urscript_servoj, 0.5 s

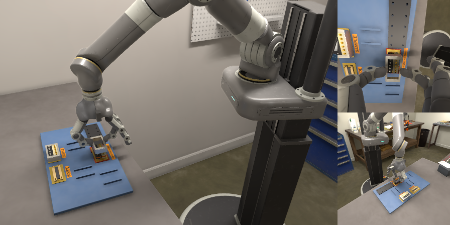R joints -35 49 -34 97 20 55 132, 621 97 944, -3 -1 -100, -95 -30 3, 33, tips 0 -30 158, 30 95 176, 0 26 161, -30 95 177. Torso joints 855. Base. Camera 514 966 1566, -13 -85 -51, -99 12 4
servoj([-0.6134, 0.8554, -0.6000, 1.6857, 0.3529, 0.9661, 2.3124])
rq_move(200)
set_thumb([0.000, -0.030, 0.158])
set_index([0.030, 0.095, 0.176])
set_middle([0.000, 0.026, 0.161])
set_ring([-0.030, 0.095, 0.177])
set_torso([0.855])
set_base([0.000, 0.000, 0.0000])

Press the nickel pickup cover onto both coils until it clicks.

servoj([-0.6059, 0.8700, -0.5940, 1.6826, 0.3659, 0.9568, 2.3120])
rq_move(225)
set_thumb([0.000, -0.024, 0.156])
set_middle([0.000, 0.017, 0.157])
set_ring([-0.030, 0.095, 0.176])
set_base([0.000, 0.000, -0.0001])
